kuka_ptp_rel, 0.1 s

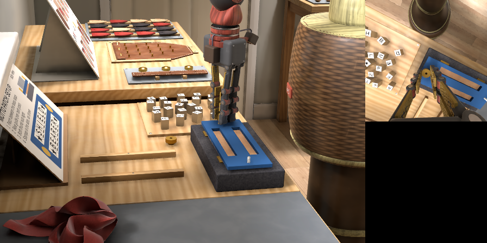R joints -32 14 43 105 0 18 -6, 403 233 68, 0 0 -100, -61 79 0, 24. Torso joints 260. Camera 527 1555 555, -2 -93 -36, -100 2 1

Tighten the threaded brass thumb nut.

PTP_REL {A1 -0.07, A2 -0.13, A3 0.10, A4 0.13, A5 -0.02, A6 -0.16, A7 12.02}
GRIP(18.1)
